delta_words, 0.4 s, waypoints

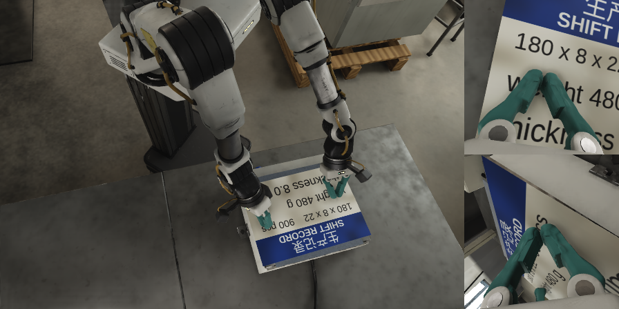R 123 771 173, 45 77 -46, -53 64 55, 0. L 317 773 255, 16 79 -60, -97 0 -25, 0. Camera 889, 4 90 42, 100 -5 0

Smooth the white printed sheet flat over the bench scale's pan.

R left 44 up 67 near 14 open 40 L right 38 up 65 away 28 tipaway 0 open 40
